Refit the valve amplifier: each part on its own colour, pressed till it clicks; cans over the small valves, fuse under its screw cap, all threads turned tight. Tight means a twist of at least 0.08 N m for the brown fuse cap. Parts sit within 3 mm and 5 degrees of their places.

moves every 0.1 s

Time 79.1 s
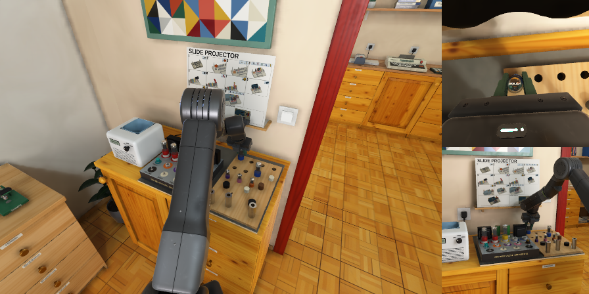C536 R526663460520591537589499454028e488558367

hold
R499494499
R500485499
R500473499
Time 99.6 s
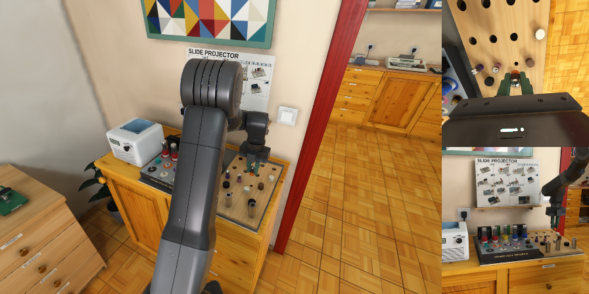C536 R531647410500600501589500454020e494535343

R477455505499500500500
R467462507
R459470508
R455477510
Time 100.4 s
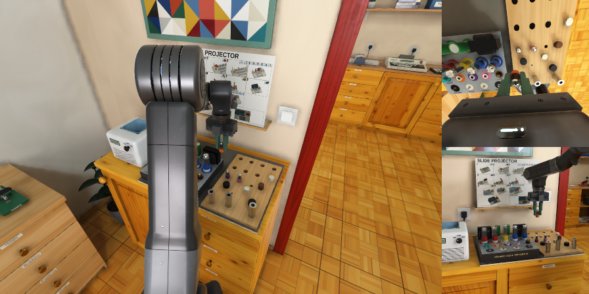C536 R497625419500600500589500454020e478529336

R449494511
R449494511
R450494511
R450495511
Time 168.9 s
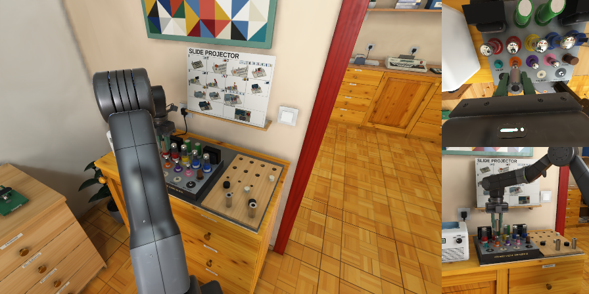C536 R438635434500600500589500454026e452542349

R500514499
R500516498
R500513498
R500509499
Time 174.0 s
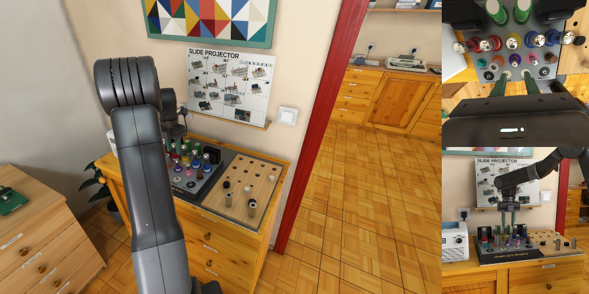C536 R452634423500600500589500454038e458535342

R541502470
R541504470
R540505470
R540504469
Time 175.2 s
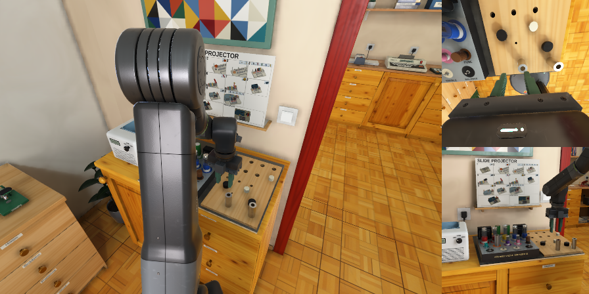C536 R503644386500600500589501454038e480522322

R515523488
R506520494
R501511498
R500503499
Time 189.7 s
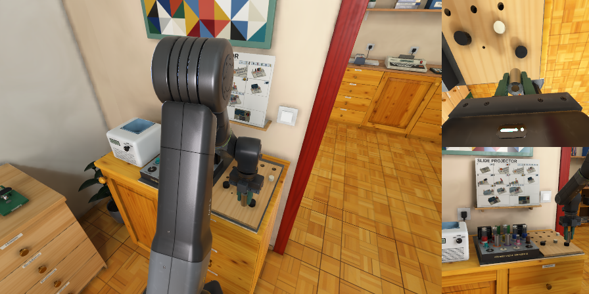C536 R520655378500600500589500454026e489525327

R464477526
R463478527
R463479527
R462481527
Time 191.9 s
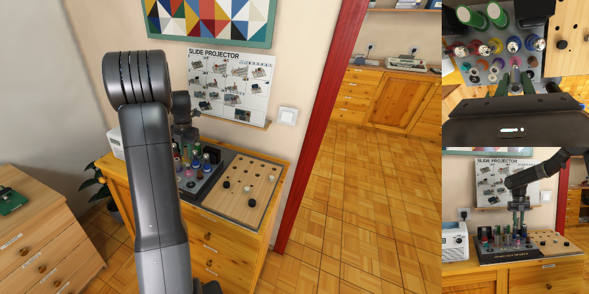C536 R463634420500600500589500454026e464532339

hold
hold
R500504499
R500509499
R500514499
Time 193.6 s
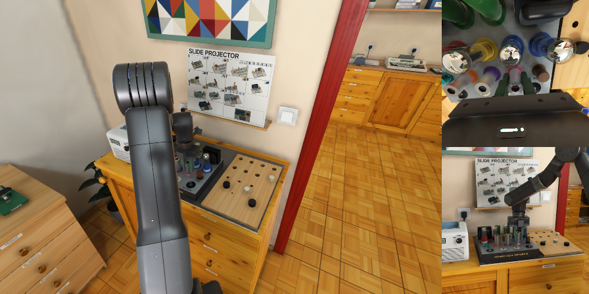C536 R464655420500600500589500454026e462538347

hold
hold
R500503499
R500506499
R500507499
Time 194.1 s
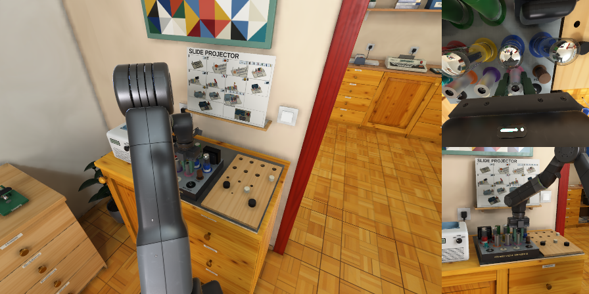C536 R463656420500600500589500454026e462539348

R500509498
hold
hold
R500504498
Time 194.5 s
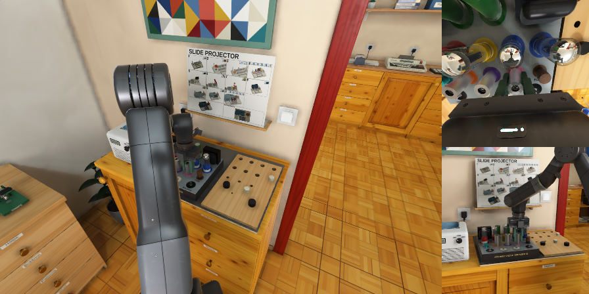C536 R463656421500600500589500454026e462539349

R500499498
R500498498
hold
hold
R501498498500500500515
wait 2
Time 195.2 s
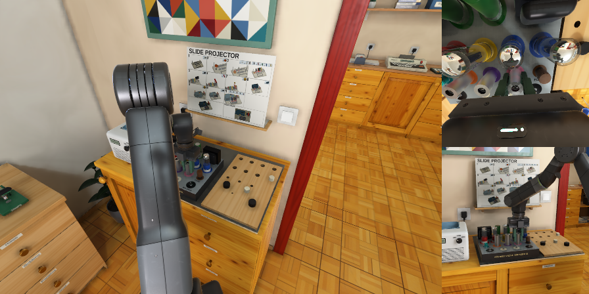C536 R464656420500600500589500454026e462539348

hold
hold
hold
R499493500
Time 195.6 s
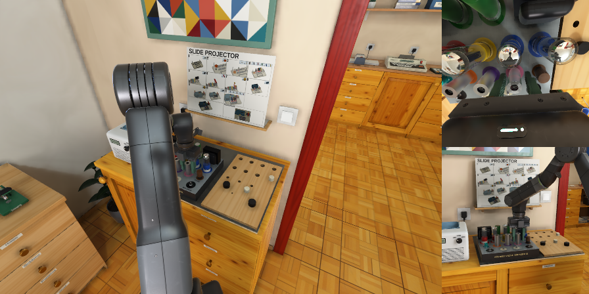C536 R464656420500600500589500454041e462539348

R499481500
R503468498
R509458497
R521463494
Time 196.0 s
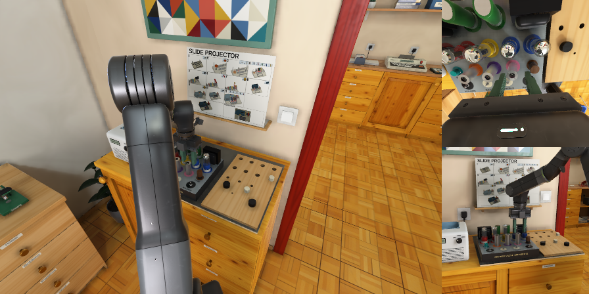C536 R465643420500600500589500454041e464534342

R537479490
R548497487
R551510486
R549519487
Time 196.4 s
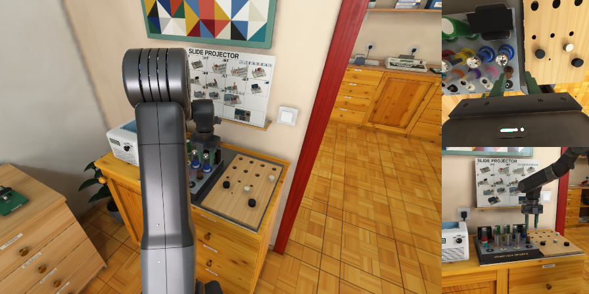C536 R484640415500600500589500454041e473531338

R547525487
R542529488
R534532491
R522532493
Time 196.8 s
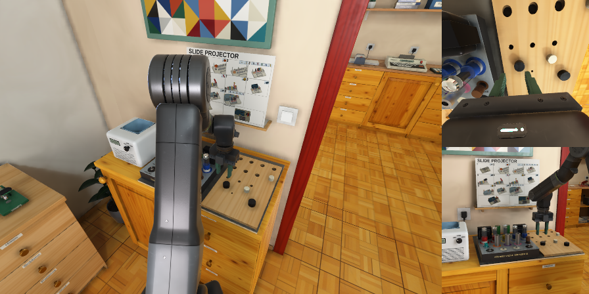C536 R503655411499600500589500454041e481534343

R511527496
R503518497
R500508498
hold
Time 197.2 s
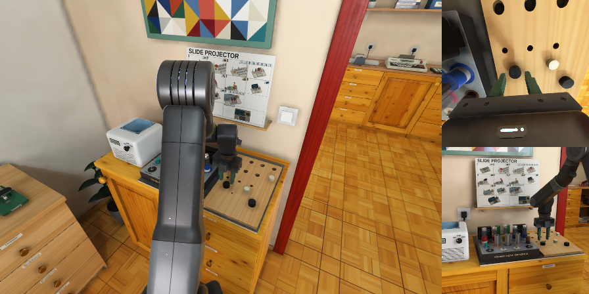C536 R505662410500600500589500454041e483538348

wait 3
R499499499
hold
R499499499
hold
hold
R499508498
R500517498
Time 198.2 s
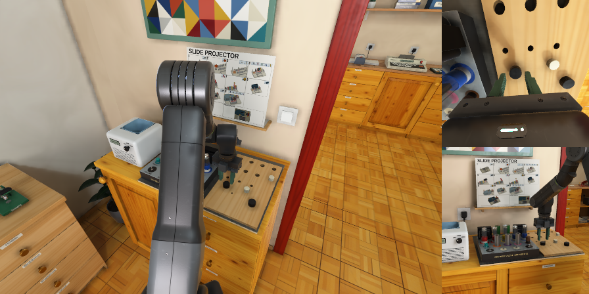C536 R505663410500600500589500454041e483538349

R500518498
R500512499
R499505499
R499501499
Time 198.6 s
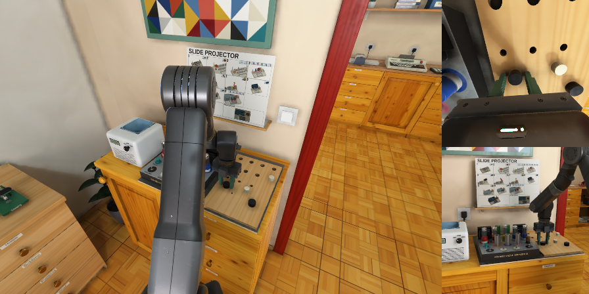C536 R505669410500600500589500454041e483541352

hold
hold
R500499498500500500460
hold
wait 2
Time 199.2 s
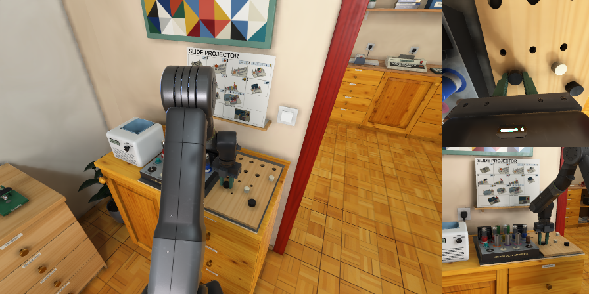C536 R505669410500600500589500454029e483541352

hold
hold
R499494499
R499486499
R496475500
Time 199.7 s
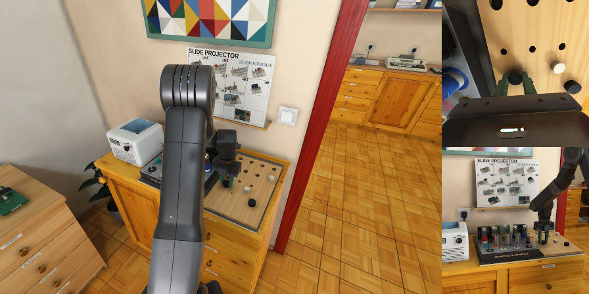C536 R505666410500600500589500454029e483540350

R493465501
R485459502
R474458504
R464464506
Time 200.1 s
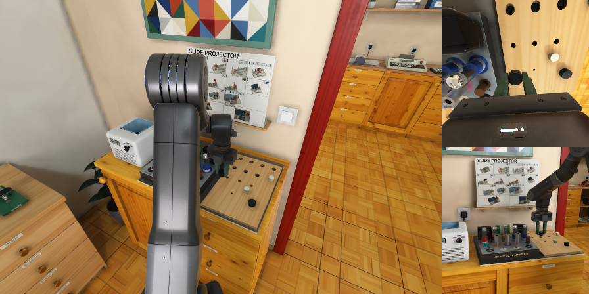C536 R500652411500600500589500454029e479533342

R457472508
R452479509
R450485509
R449490509
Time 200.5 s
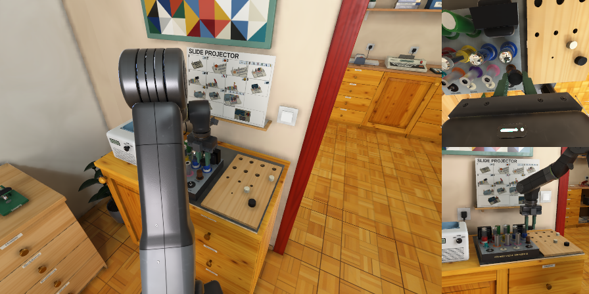C536 R478640415500600500589500454029e470531338

R448494509
R447495509
R448495509
R448496509
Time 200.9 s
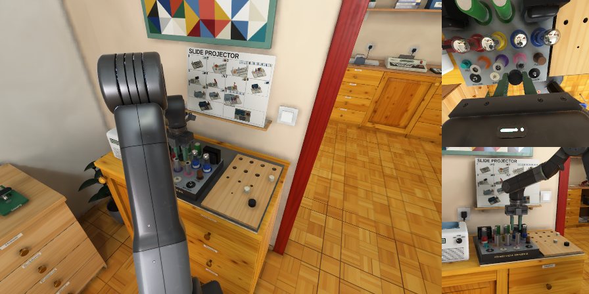C536 R456638420500600500589499454029e460533340

R448498510
R448502510
R449506510
R454514508
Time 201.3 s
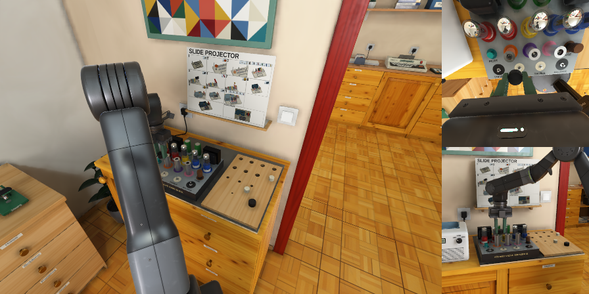C536 R436639424500600500589499454029e450539344

R463522507
R475526504
R488525502
R497518500
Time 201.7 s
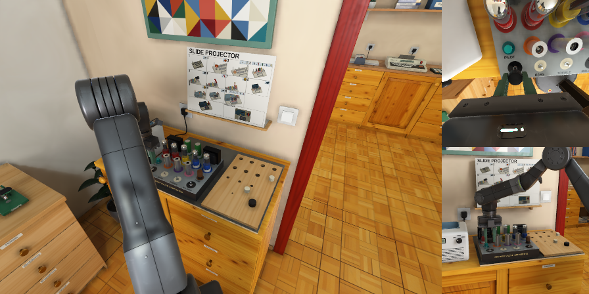C536 R421650427500600500589500454029e442546349

R501508499
hold
hold
hold
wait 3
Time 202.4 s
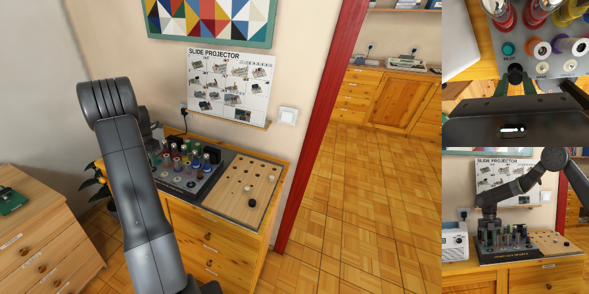C536 R421652427500600500589500454029e442547349

R501499500
hold
hold
hold
R500504498
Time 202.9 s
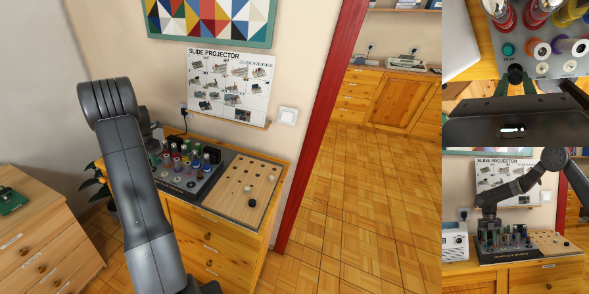C536 R421652427500600500589500454029e442547350

R500508498
R500508499
R501506499
R501505499
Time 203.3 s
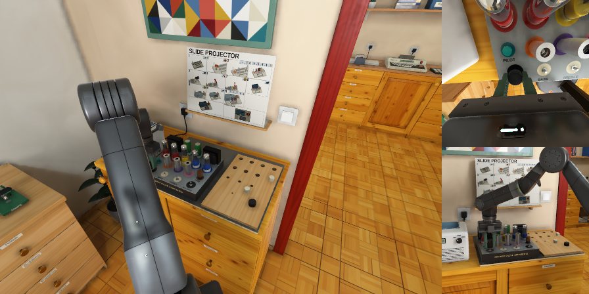C536 R421655427500600500589500454029e441548351

R501505499
R500503499
hold
R501500499
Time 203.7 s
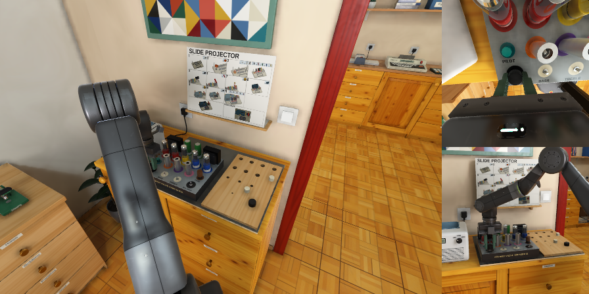C536 R421657427500600500589500454029e441548351

hold
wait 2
R501503499
R501507499
R501509499
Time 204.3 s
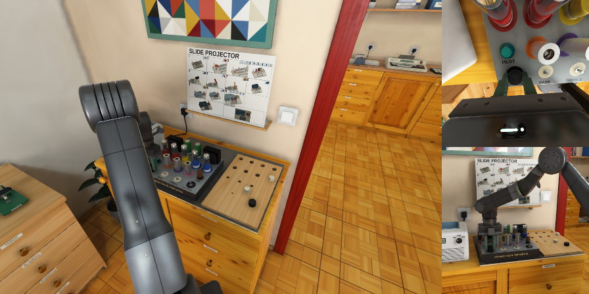C536 R421659427500600500589500454029e441549352

R501509499
R501513499
R501516499
R501516499
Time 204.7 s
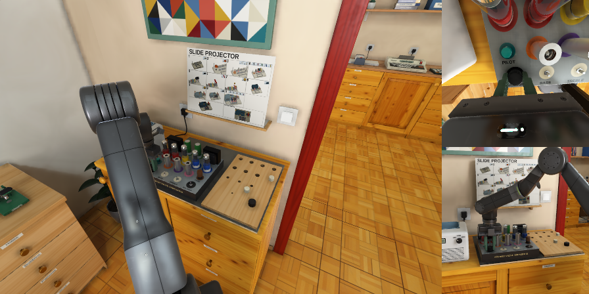C535 R421659428500600501589501454029e440550353

hold
hold
hold
R501507499
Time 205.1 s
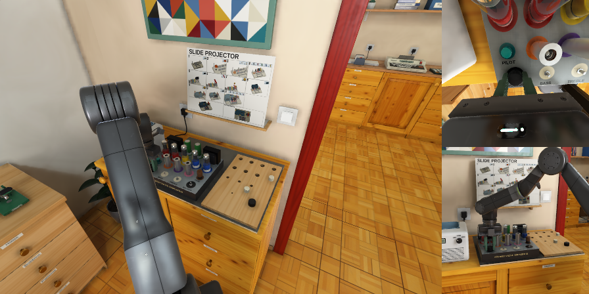C535 R421659428500600501589501454029e440550353

R501500499
R501498499
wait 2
R501498499500500500511
hold
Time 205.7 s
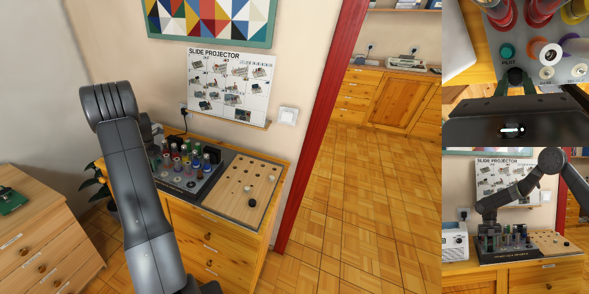C536 R421659427500600500589500454029e441549352

hold
hold
hold
hold
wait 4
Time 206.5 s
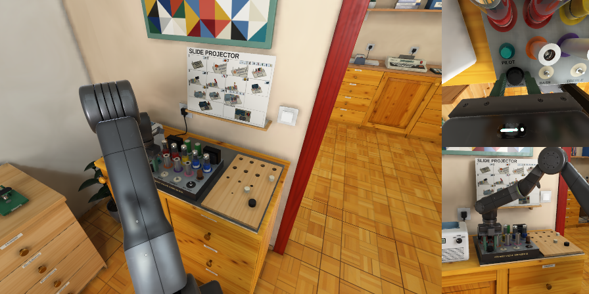C536 R421659427500600500589500454040e441549352

R501493499
R503482498
R510470497
R519464495
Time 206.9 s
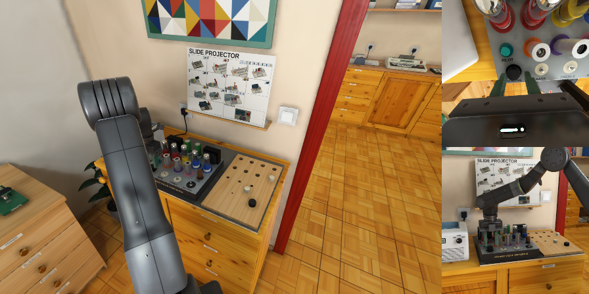C536 R423652427500600500589500454040e443546349

R531465492
R542473489
R549484488
R552493488
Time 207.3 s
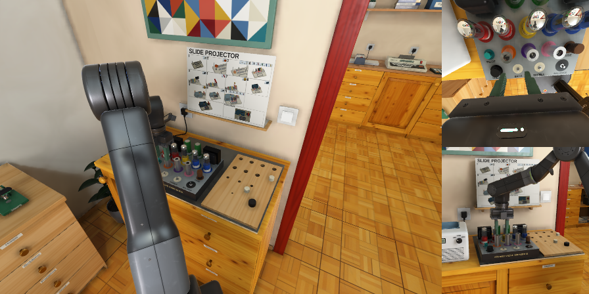C536 R440640423500600500589501454040e453537342

R553499487
R553502487
R553504487
R553504487
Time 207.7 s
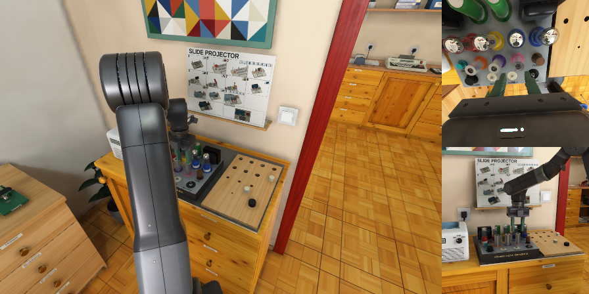C536 R463641418499600500589501454040e464532339

R553505486
R553505487
R553504487
R552504487
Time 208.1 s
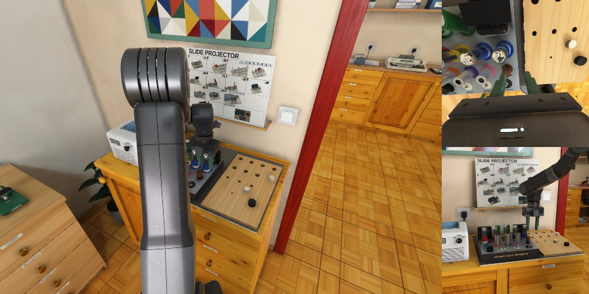C536 R486643412499600500589501454040e474530338

R552505487
R552506487
R551510487
R550514487
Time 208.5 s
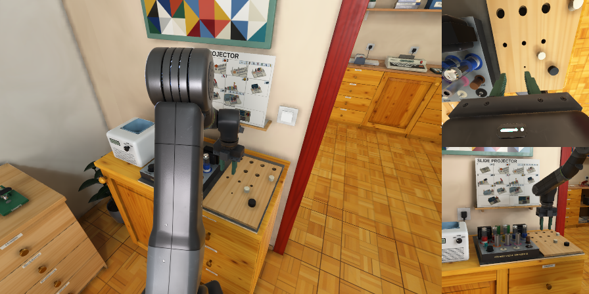C536 R509647407499600500589501454040e484531338

R546519488
R538524490
R526527493
R513525496
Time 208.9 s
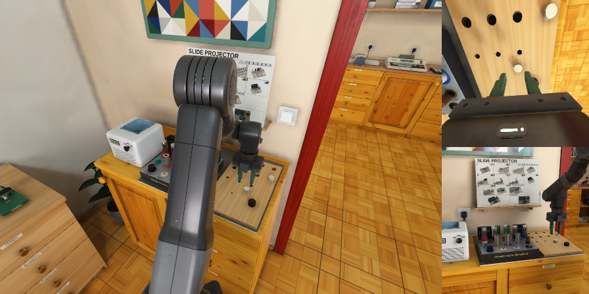C536 R525657403499600500589501454040e493535343

R504517498
R500507498
hold
R499499499
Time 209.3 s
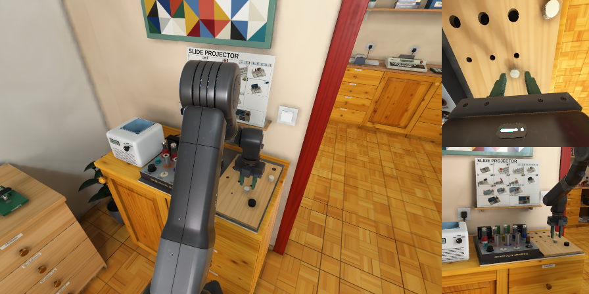C536 R526662402500600500589500454040e494537345

hold
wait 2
R499499498
hold
hold
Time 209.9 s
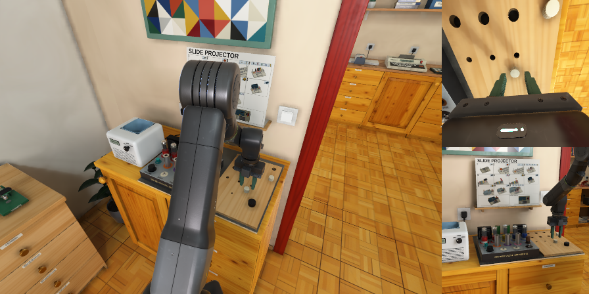C536 R526662402500600500589500454040e494537345

R499499499
hold
R499501499500500500494
R499509499
R499516499
R500517499
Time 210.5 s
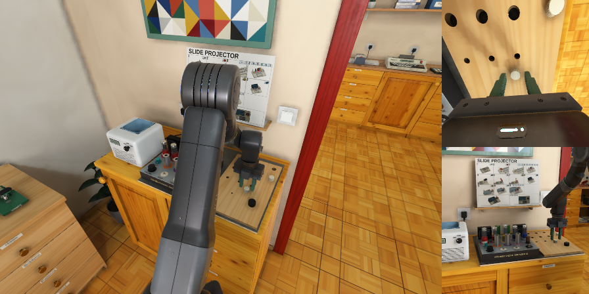C536 R526664403500600500589500454040e494539348

R500512498
R499505498
R499501499
hold
